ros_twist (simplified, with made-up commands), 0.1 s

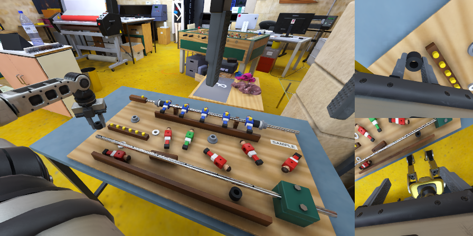R 277 37 417, 0 0 -100, 0 -100 0, 110. L 309 594 67, 0 0 -100, 79 -62 0, 31. Base. Head 33 39. Camera 112 46 483, 65 42 -63, 54 -84 0

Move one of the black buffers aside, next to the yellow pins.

right_twist: {linear: {x: 0.000, y: 0.000, z: 0.000}, angular: {x: 0.00, y: 0.00, z: 0.00}}
right_gripper: {position: 0.110}
left_twist: {linear: {x: 0.167, y: 0.063, z: -0.002}, angular: {x: 0.00, y: 0.00, z: 0.00}}
left_gripper: {position: 0.000}
cmd_vel: {linear: {x: 0.000, y: 0.000}, angular: {z: 0.00}}
head: {pan: 0.00, tilt: 0.00}
